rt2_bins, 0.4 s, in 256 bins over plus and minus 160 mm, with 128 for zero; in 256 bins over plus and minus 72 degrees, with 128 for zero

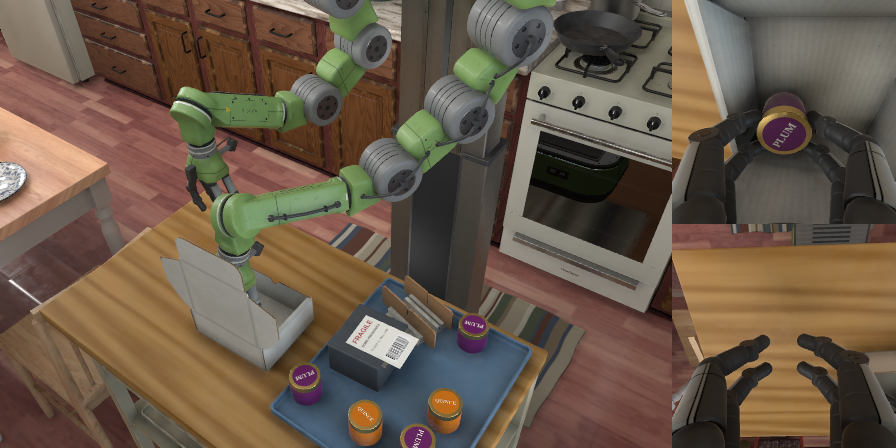R 426 -299 124, 0 0 -100, 0 100 0, 30, tips 18 -23 146, 18 23 146, -18 23 147, -18 -23 147. L 604 -100 58, 18 -14 -97, -4 99 -15, 47, tips 19 32 146, 18 -32 146, -18 -25 146, -18 26 146. Base. Camera 1086 593 1004, -58 -47 -67, -60 80 -4

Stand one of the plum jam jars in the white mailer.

0 128 128 128 128 128 128 194 128 128 128 128 128 128 128 128 128 128 128 128 128 128 128 128 128 128 147 128 134 129 128 120 129 128 122 129 128 134 129 128 128 128
